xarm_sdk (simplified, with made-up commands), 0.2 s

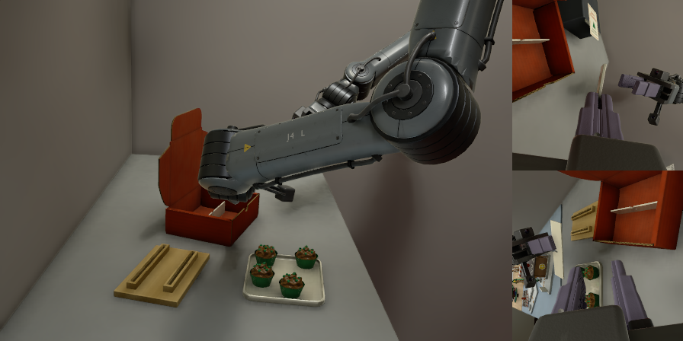R 347 -106 167, 39 81 -45, 31 -57 -76, 30. L 377 84 160, 21 -94 -26, -39 -32 87, 2. Base. Camera 71 1015 475, 28 -91 -30, -95 -31 6
right.set_servo_cartesian([347.4, -106.0, 166.9, -120.5, -28.0, -10.2])
right.set_gripper_position(267)
left.set_servo_cartesian([377.4, 84.4, 159.7, 106.5, -25.5, 5.1])
left.set_gripper_position(17)
base.move(0.0, 0.0, 0.0)

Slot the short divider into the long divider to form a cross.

right.set_servo_cartesian([338.0, -94.7, 168.6, -112.7, -22.7, -15.1])
left.set_servo_cartesian([373.4, 66.1, 163.9, 100.8, -19.3, 11.8])
left.set_gripper_position(2)
base.move(0.0, -0.2, 0.0)
